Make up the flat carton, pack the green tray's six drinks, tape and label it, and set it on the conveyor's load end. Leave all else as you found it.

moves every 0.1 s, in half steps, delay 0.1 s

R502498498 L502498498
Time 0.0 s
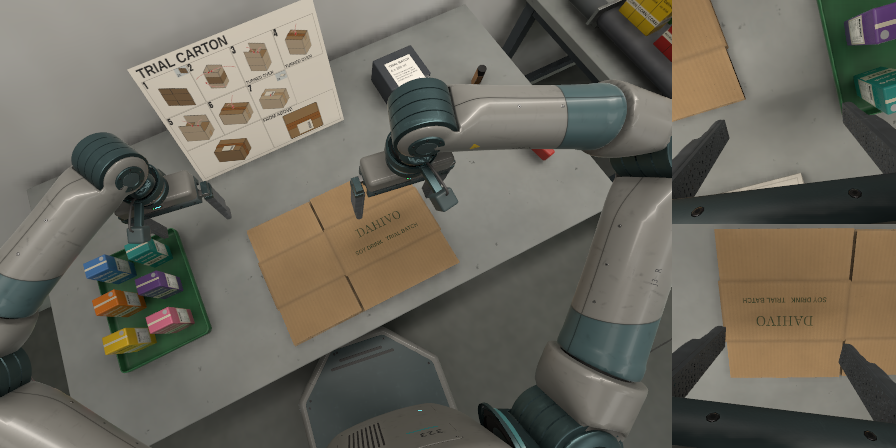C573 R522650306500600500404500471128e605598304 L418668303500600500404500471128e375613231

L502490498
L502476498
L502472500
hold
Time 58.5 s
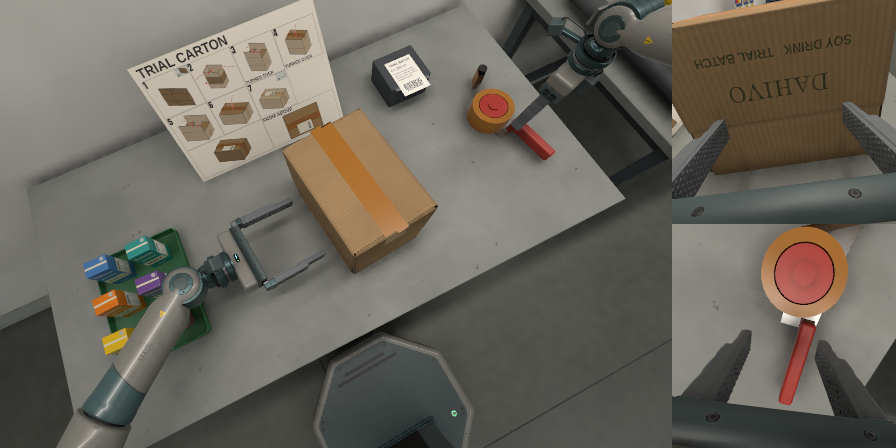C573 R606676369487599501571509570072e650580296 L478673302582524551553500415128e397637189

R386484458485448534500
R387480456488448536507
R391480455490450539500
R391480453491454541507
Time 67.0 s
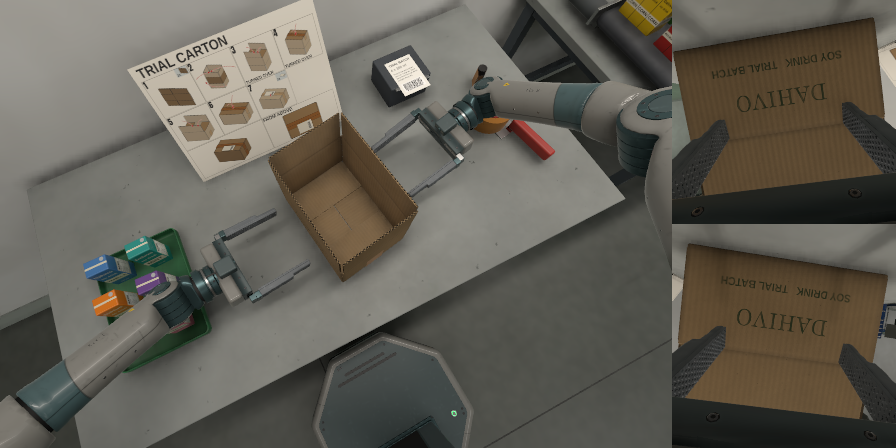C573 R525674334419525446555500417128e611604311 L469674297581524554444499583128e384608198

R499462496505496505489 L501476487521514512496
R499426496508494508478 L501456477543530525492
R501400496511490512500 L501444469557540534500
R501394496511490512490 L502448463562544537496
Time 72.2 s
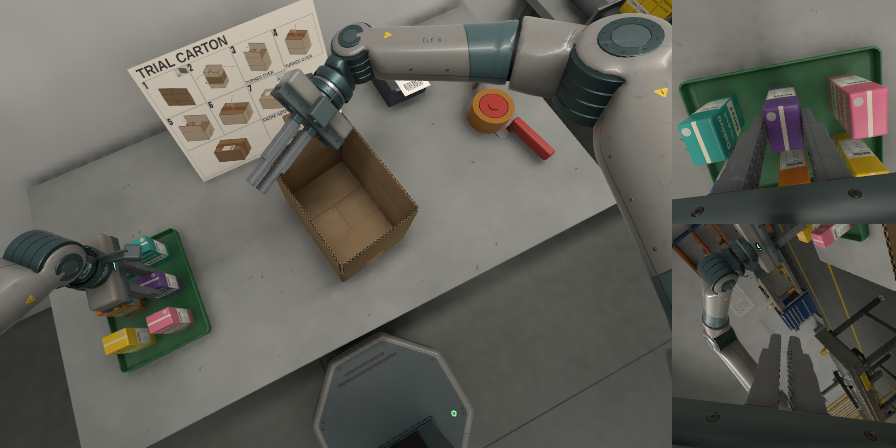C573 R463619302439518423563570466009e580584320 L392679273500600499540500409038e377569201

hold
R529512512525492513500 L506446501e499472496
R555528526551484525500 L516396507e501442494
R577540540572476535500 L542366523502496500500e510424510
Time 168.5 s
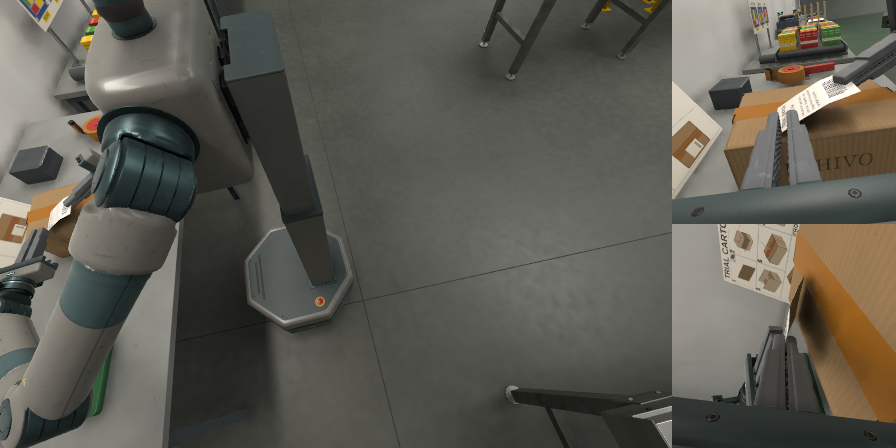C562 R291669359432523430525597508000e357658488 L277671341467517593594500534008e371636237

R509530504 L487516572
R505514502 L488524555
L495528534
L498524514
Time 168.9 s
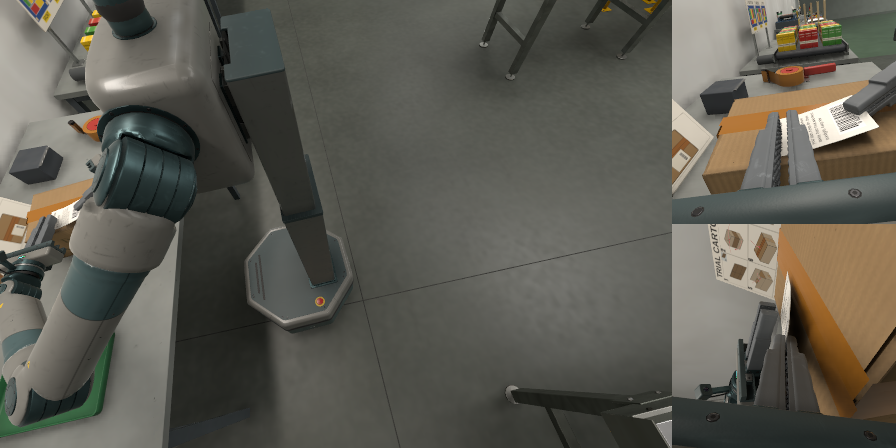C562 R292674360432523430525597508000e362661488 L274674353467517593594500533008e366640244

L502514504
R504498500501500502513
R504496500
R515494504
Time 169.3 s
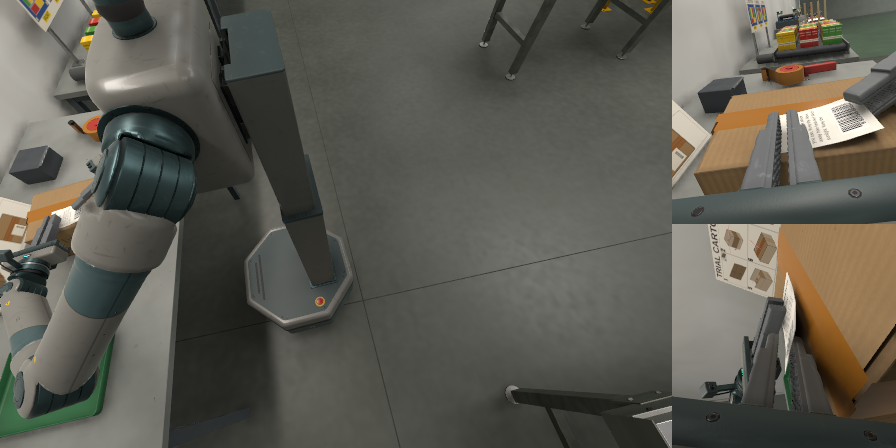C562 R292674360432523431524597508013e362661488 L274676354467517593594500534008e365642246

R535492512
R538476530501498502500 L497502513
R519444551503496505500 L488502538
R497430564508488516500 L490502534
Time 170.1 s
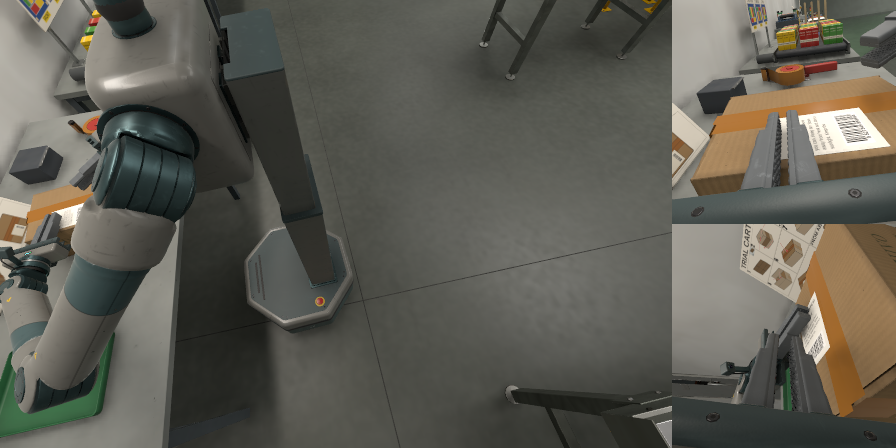C562 R294662374437518424505598519013e363646504 L274676354467517593594500534008e364643248

R489486550522468549500 L554500461
R483492551523468546500 L557500498
R481496552523466546500 L548500529
R478500554523466546500 L524500553
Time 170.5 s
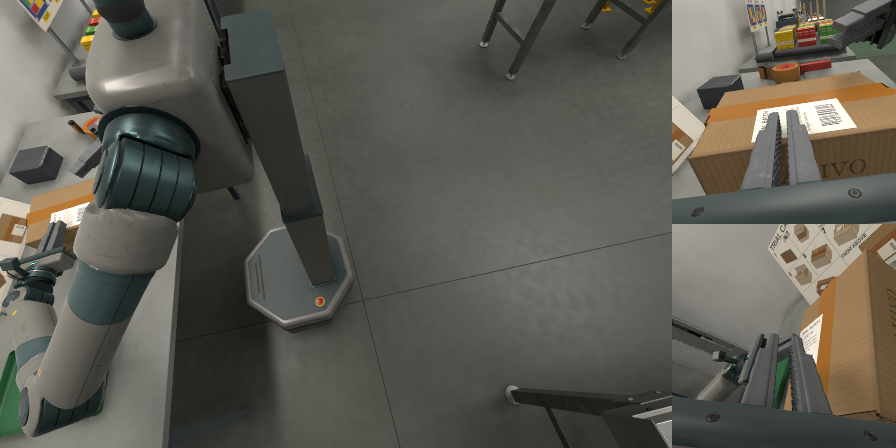C562 R292660383449512415472591530013e367636513 L282676349466517593594500534008e371642240

R474504556521466546500 L500500567
R473504558521466546500 L490500570
R473504558519466546500 L499500565
R475506553518464545500 L522500552
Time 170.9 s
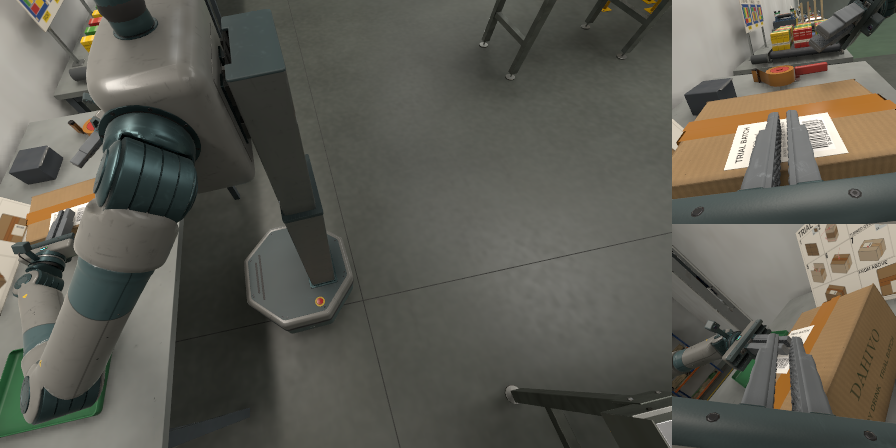C562 R287661393465512407441574532013e374640512 L282676360467517593594500534008e368643244

R474514547516464546500 L548500534
R470526538515462544514 L558500504
R463538530514460545500 L550500466
R460546522513460543540 L538500438
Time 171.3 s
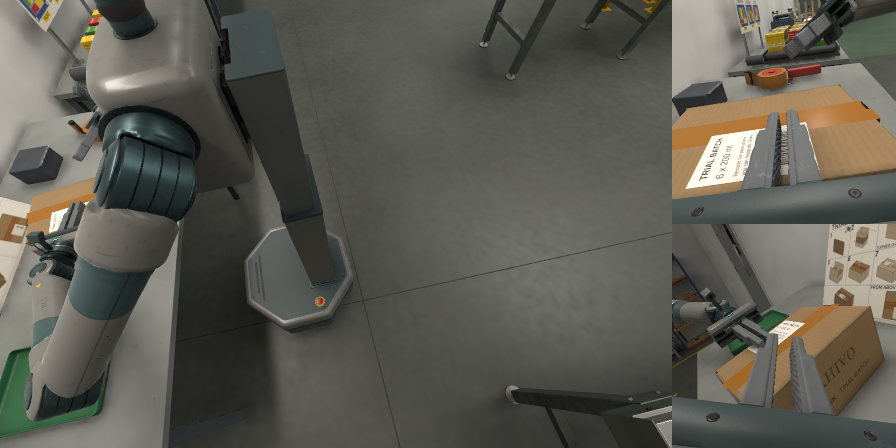C562 R281664402482513402418552522027e370645507 L289676365467517593594500534008e369644245

R458552519513458543530 L533500423
R460556514510456542535 L526494413500500500512e546480450
R465562502507454541500 L518486402
R469566487501454538534 L502494403500500500540
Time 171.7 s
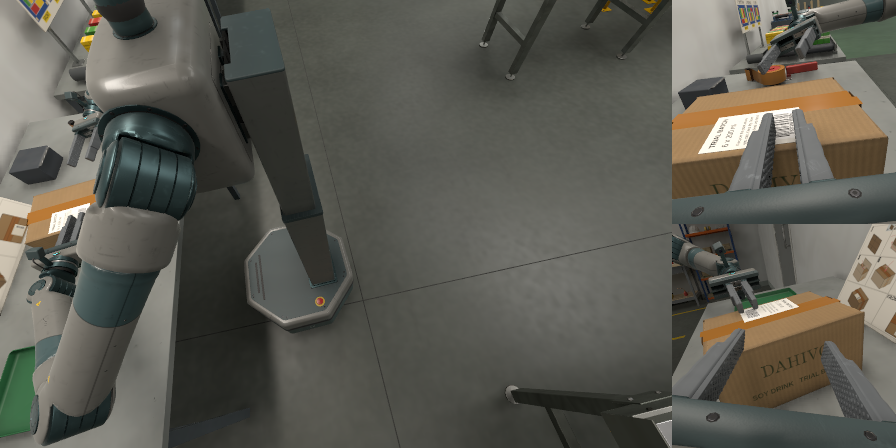C562 R273674405504517402404527501090e355650496 L294676353466517593594500534020e377643237

R474570475496454536500 L482522415500502500540
R485568456494458532509 L469558446500502500540
R499556431493464526500 L468584489500500500540
R509540428496474518500 L479580515500500500540
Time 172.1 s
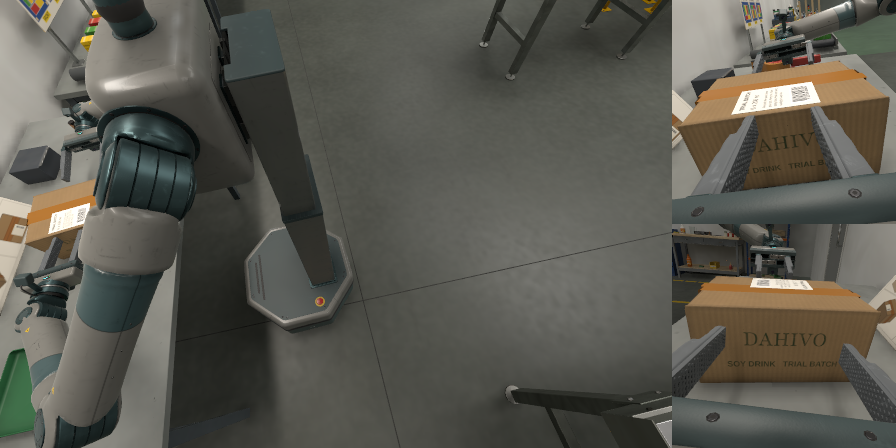C562 R269686400526517405404506474128e335652476 L290682339467517593594500533060e382642233

R511520450 L492550520500500500540
L498520510498498501538
hold
hold
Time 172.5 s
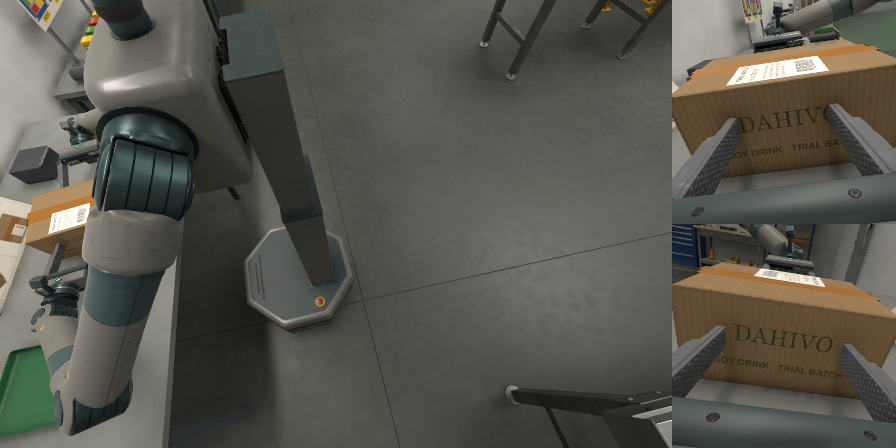C562 R270690392534517407406500466128e328653465 L288690342467517593594500534114e380648240

L501498497500500500500
hold
L502498499
hold
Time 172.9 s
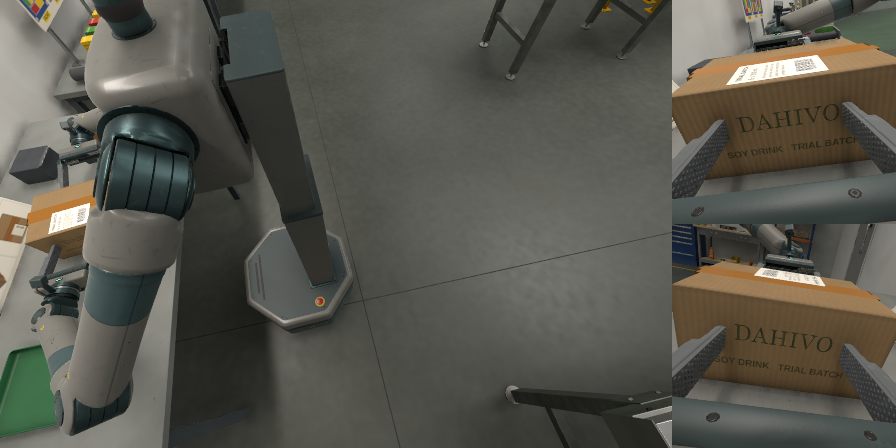C562 R270690392534517407406500466128e328653465 L288690342467517593594500534128e380648240

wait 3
R503498501 L500498500
hold
L501498502
hold
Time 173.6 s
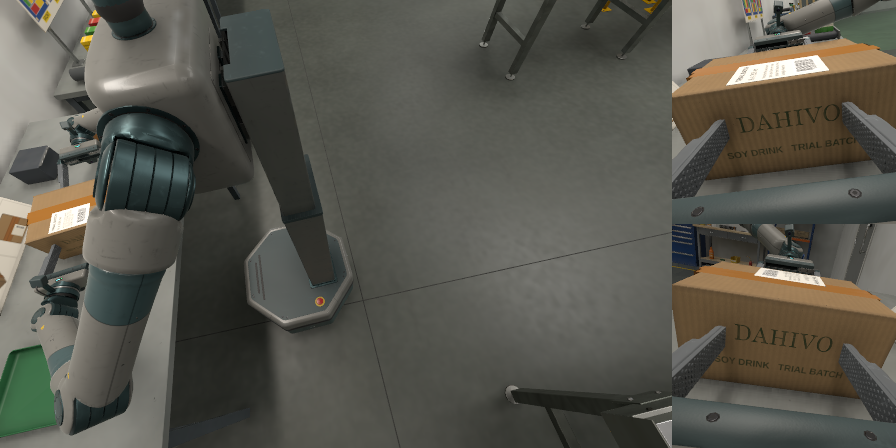C562 R270690393533517407406500466128e328653465 L288690342467517593594500534128e380648240

hold
L502498499
R504496498
R509496487 L499498503
R517496471500502500500 L498498510500502500500
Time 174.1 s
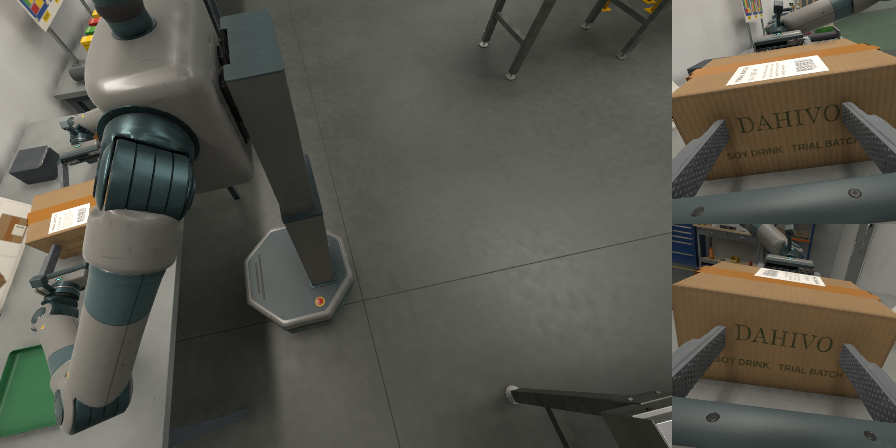C562 R270690392534517407406500466128e329653465 L288690342467517593594500534128e380649240

R520498463 L496498520
R518498464 L495498525500502500500
R513492473 L495494525500502500500
R514482470 L494482528
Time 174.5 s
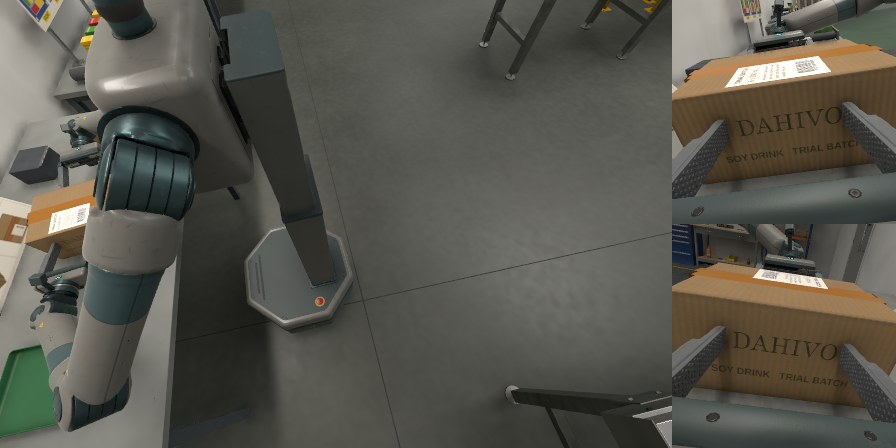C562 R272690389532518407406500467128e331655466 L287690343468518593594500533127e379649241

R515444472498504501500 L490446530500508500500
R521402478498510501500 L489400532501514502500e446444491
R532376484498520501500 L485368537503524501500e422426497
R542372490496530500500 L482364540503534501500e404422515
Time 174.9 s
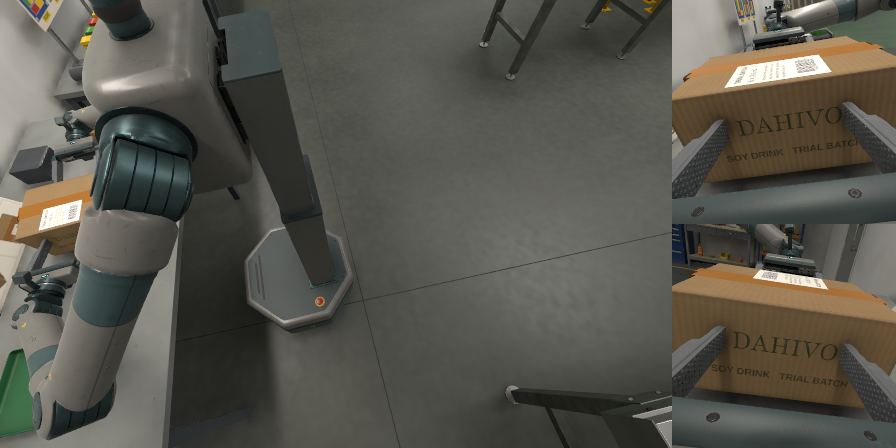C562 R272681389527519406404500472128e335655472 L285682343472518594596500528127e376644239

R546376493496538500500 L477372543503542501500
R546380493494542501500 L474378547503546501500
R545382491494544501500 L475384548501548502500
R544384489494544501500 L479384551501548502500
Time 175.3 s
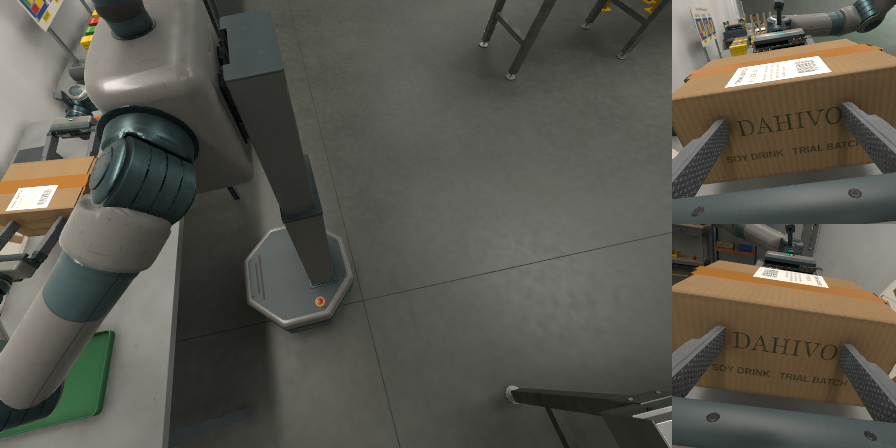C562 R279661392504520402400500496128e352652492 L280662344496518598600500504128e361631241

R541388488496544500500e568454573 L480388555501548502500
R538394487496542500500 L486396556503546501500
R528420484494530501500 L495422552503534501500
R515450481
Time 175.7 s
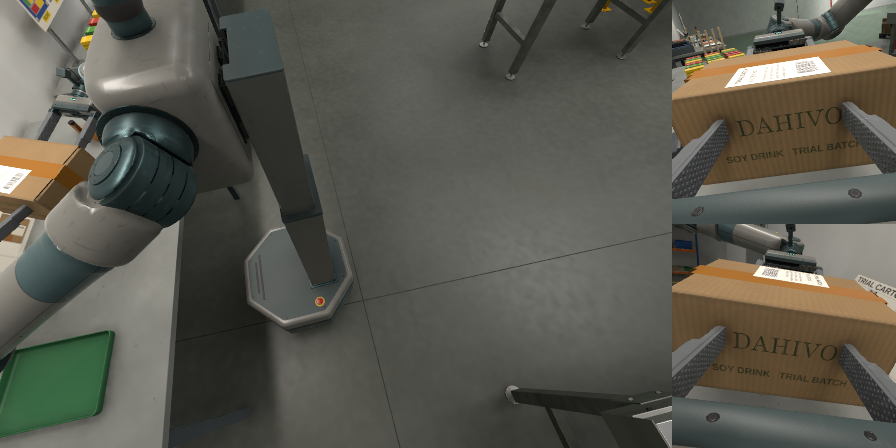C562 R286644394477520405403500524128e367642509 L274644347523518596597500477128e342619256

L512480537501508502500
hold
L516490532
R500492478
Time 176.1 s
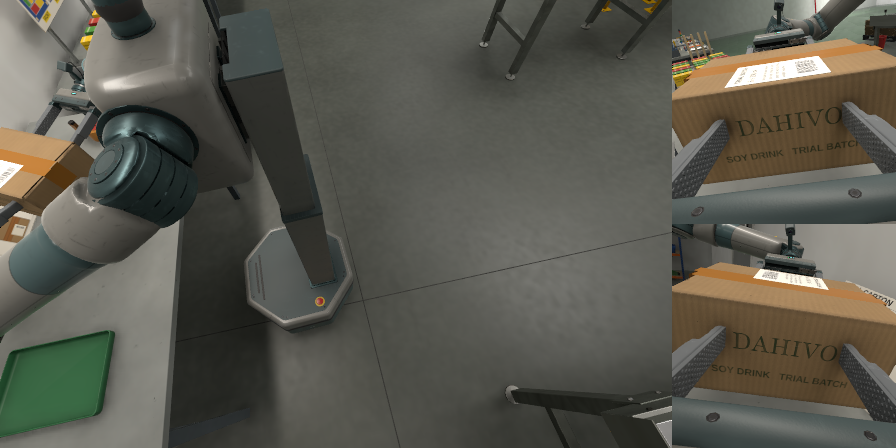C562 R287641394473518405404500527128e370638513 L273641348527518595596500473128e337615262

hold
B497501501
B493502502
B488504503
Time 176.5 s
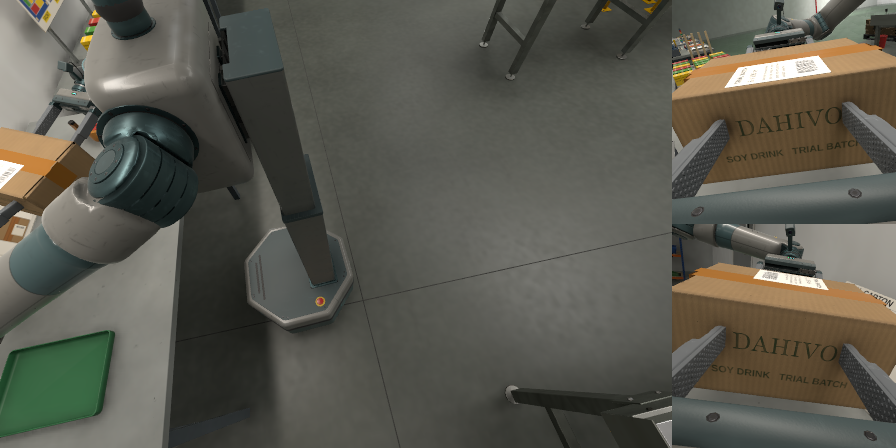C562 R287641394473518405404500527128e371638513 L274642348527518595596499473128e338615261

L521488532503504501500 B484505503
B479506504
B475507505
B472508506
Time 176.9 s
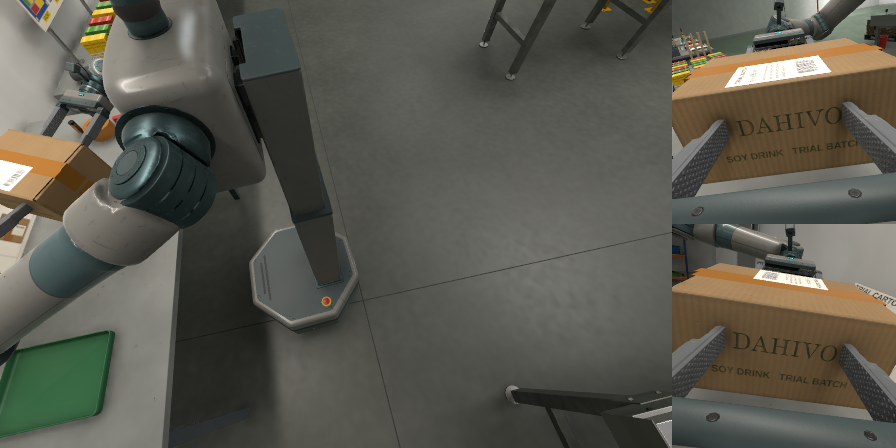C562 R296641392474518405403500526128e376638512 L283641346526518595597499474128e346615260

B468510507
B464511508
B460512509
B457513510
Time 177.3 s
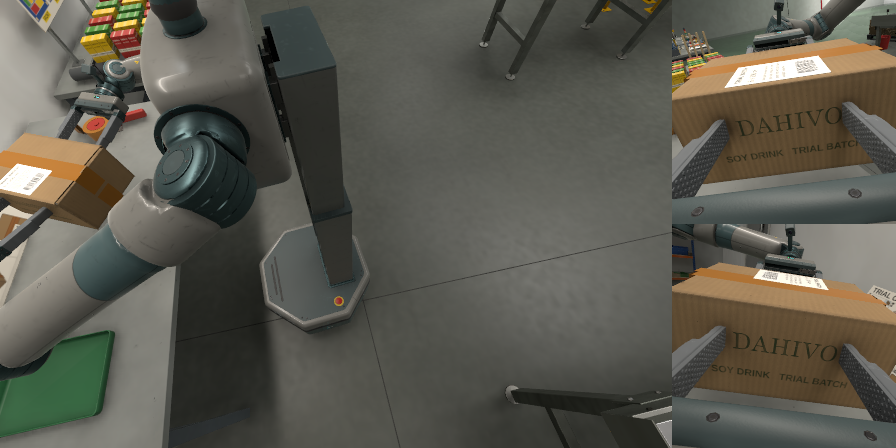C562 R310641388476518404403500524128e388638510 L298641342523518595597499476128e363615258

B453514510
B450514511
B447515512
B444516512
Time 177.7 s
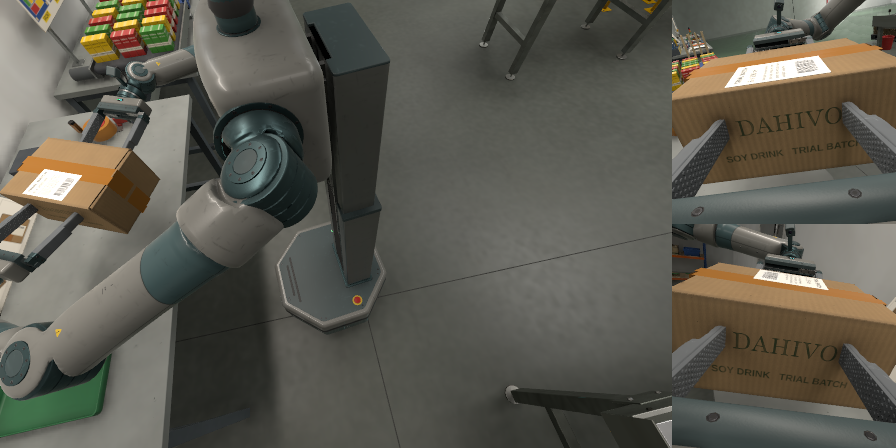C562 R332641383480518404402500521128e405638508 L321641337520518596598499479128e387615255

L515492535 B441517512
B439518513
B437518514
B435519514
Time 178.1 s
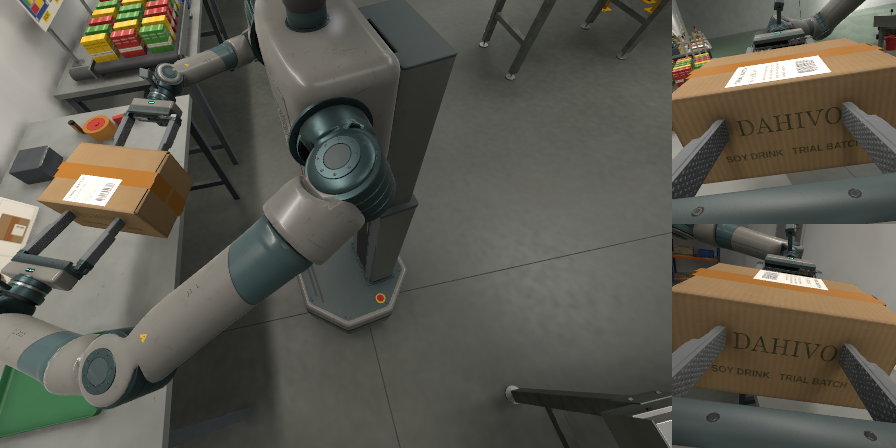C562 R359641379483518403401500517128e426638506 L350641332517518597599499483128e418615252

B433519515
B431520515
B430520515
B430520515
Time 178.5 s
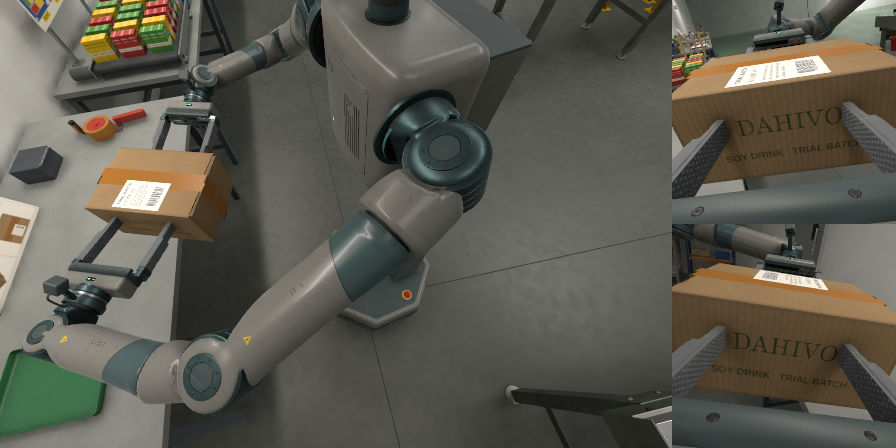C562 R389641374488518402401500512128e450638504 L383641327512518598599499488128e454615251

B429520516
B428521516
B428521516
B428521515
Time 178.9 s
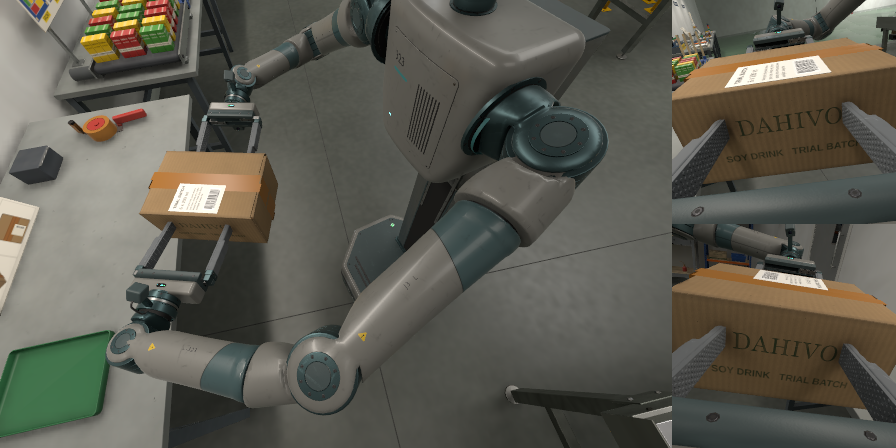C562 R422641371492518402400500508128e476638504 L418641324507518598600499493128e492615251

B428521515
B429520516
B430520516
B431520515
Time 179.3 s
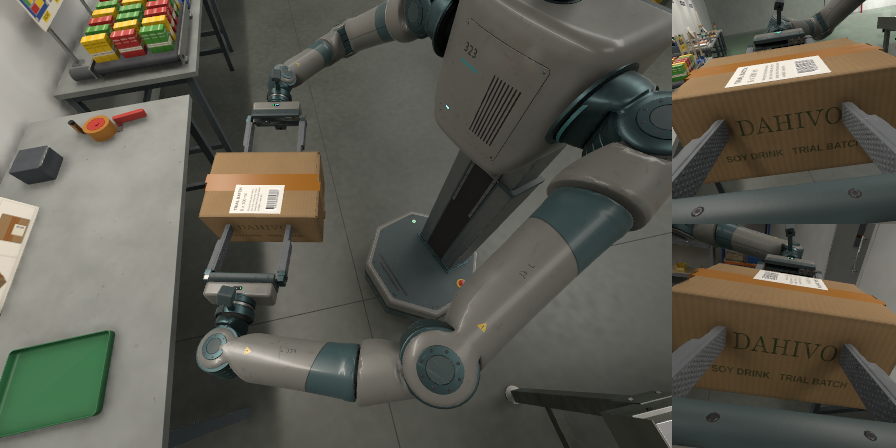C562 R455641370497518402400500503128e503638505 L453641322503518598600500497128e531615253

B432520514
B434519514
B435518514
B437518514
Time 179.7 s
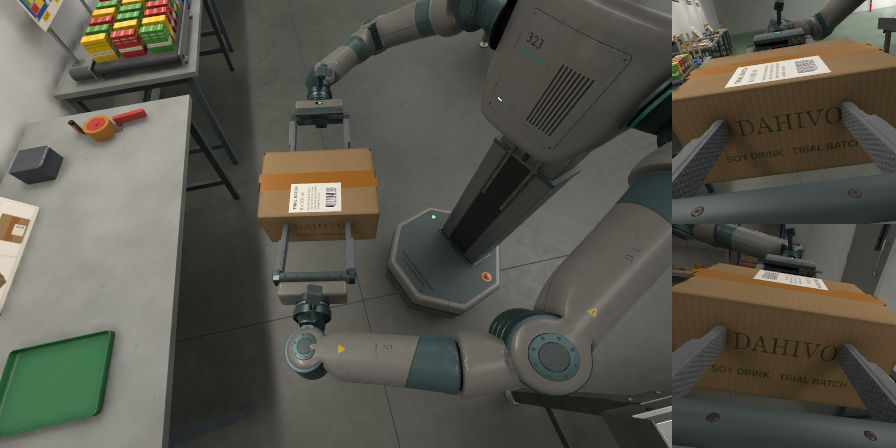C562 R485641370501518402400500498128e528638507 L486641322498518598600500502128e567615257

B440518513
B443517512
B445516512
B448515512
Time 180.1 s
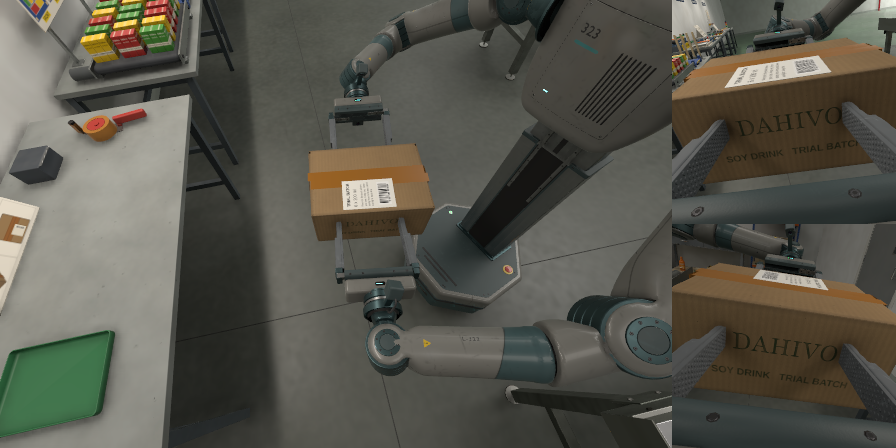C562 R513641372505518402400500495128e550638510 L515641324495518598600499506128e599615262

B452514511
B455513510
B458512509
B462511508
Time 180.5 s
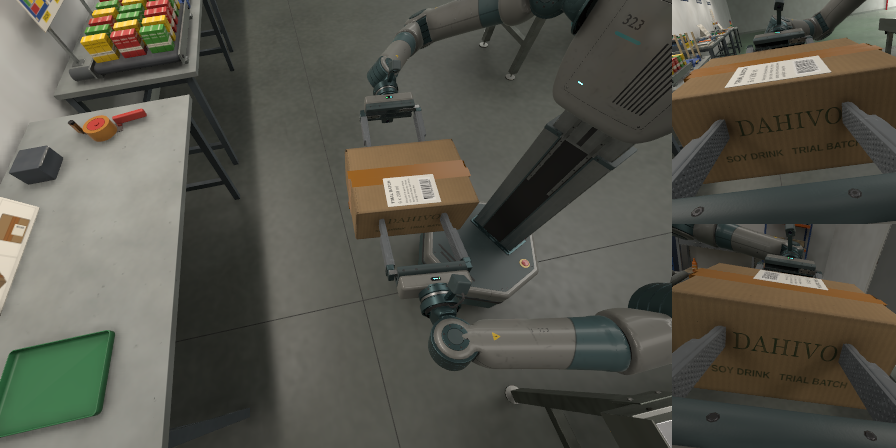C562 R534641373509518402400500491128e568638513 L538641326491518598600499509128e625615267

B465510507
B469509507
B473508506
B478507505
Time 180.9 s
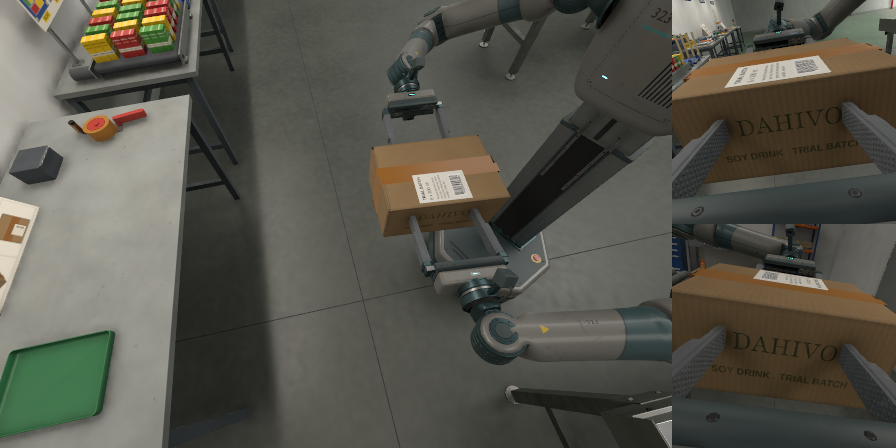C562 R550641375511518402401500489128e581638516 L554641328489518598599500511128e644615271

B482506504
B486504503
B490503502
B494502501
